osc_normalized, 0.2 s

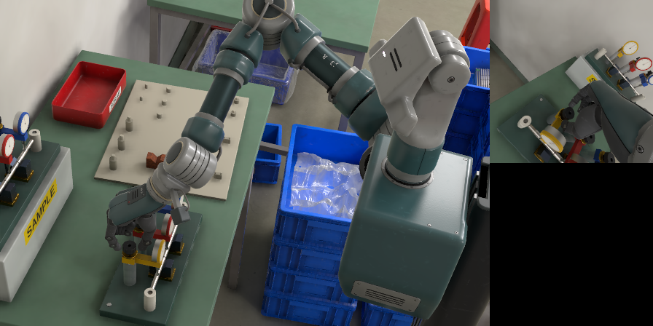R 495 35 128, 0 0 -100, 92 38 0, 17, tips 15 25 125, 15 69 126, 6 43 74, -10 40 66, -21 39 60. Base. Camera 115 884 1183, 16 -73 -67, -95 -29 10

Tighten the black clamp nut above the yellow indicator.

[0.002, 0.006, -0.001, 0.000, -0.003, 0.007, 0.65, 0.000, 0.000, 0.000, 0.000, 0.000, 0.000, 0.000, 0.000, 0.000, 0.000, 0.000, 0.000, 0.000, 0.000, 0.000, 0.000, 0.000, 0.000]
